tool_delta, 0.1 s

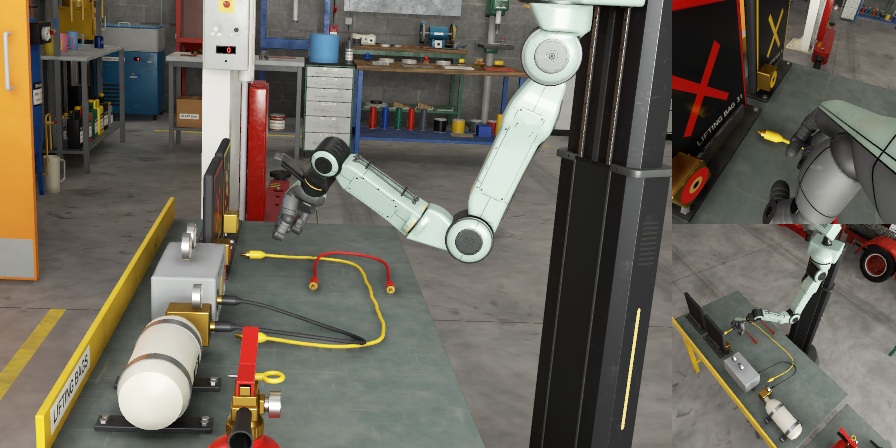R -115 555 1979, -41 90 -13, -5 12 99, 20, tips 22 29 129, 23 84 130, 8 53 90, -13 49 79. Base. Camera 632, 1 25 97, 100 -5 0

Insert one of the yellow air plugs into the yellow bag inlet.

R491551510493501497500t500500500i500500500m500500500r500500499 B500500500
